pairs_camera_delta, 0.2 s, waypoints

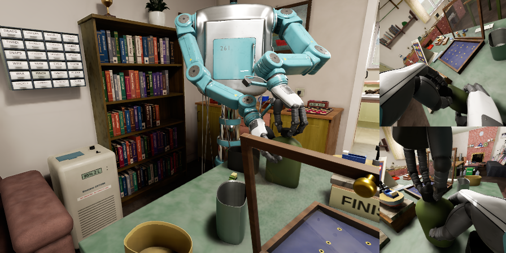R 284 88 648, 59 78 -22, -57 22 -79, 53, tips 16 12 124, 21 80 125, 4 80 125. L 293 11 620, 3 97 25, -43 -21 88, 26, tips 14 -26 124, 22 -66 125, 4 -68 125. Base. Camera 350, -3 -97 -25

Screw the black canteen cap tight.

R: position x=-1 y=+0 z=+0 rotation rx=+0.1 ry=-0.2 rz=-0.2 grip=-15 thumb thumb_x=+2 thumb_y=+26 thumb_z=-4 index index_x=-1 index_y=-15 index_z=-2 middle middle_x=+0 middle_y=-9 middle_z=-2 | L: position x=+0 y=+1 z=-1 grip=+2 thumb thumb_x=+0 thumb_y=+2 thumb_z=+0 index index_x=+0 index_y=-2 index_z=+0 middle middle_x=+0 middle_y=-2 middle_z=+0 | base forward=+0 left=+0 turn_left=+0.0
